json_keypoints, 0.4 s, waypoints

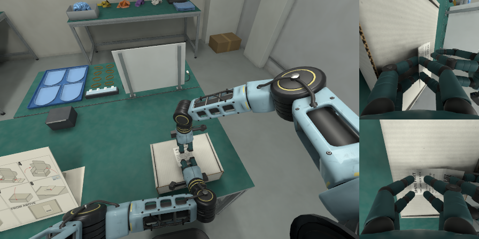R 473 -92 131, -1 0 -100, -100 -6 1, 17, tips 19 -16 131, 19 17 131, -19 16 131, -19 -17 131. L 397 -92 117, 84 4 -55, 55 3 84, 0, tips 18 4 130, 19 -6 129, -19 -4 129, -19 6 130. Base. Head -10 50. Camera 130 -13 740, 63 -11 -77, -17 -98 0
{"right": {"points": [473.4, -92.0, 251.0, 491.2, -91.3, 130.9, 454.3, -93.4, 131.1], "thumb": [18.8, -16.5, 130.9], "index": [18.6, 16.7, 131.2], "middle": [-18.6, 16.5, 131.3], "ring": [-18.6, -16.9, 131.4]}, "left": {"points": [296.2, -96.9, 183.1, 402.0, -91.3, 125.7, 391.1, -91.9, 109.0], "thumb": [18.3, 3.6, 130.0], "index": [18.6, -6.4, 129.1], "middle": [-18.6, -4.1, 129.4], "ring": [-18.6, 6.0, 129.9]}, "base": [0.0, 0.0, 0.000], "head": [-0.175, 0.874]}

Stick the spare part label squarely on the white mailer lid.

{"right": {"points": [472.6, -91.0, 225.1, 491.1, -89.9, 105.1, 454.2, -91.9, 105.2], "thumb": [18.8, -17.0, 131.6], "index": [18.6, 17.0, 131.3], "middle": [-18.6, 16.8, 131.3], "ring": [-18.6, -17.2, 131.4]}, "left": {"points": [296.3, -97.2, 182.6, 402.0, -91.6, 125.2, 391.1, -92.2, 108.5], "thumb": [18.3, -17.1, 117.8], "index": [18.6, 24.7, 107.3], "middle": [-18.6, 25.2, 108.7], "ring": [-18.6, -24.0, 108.9]}}
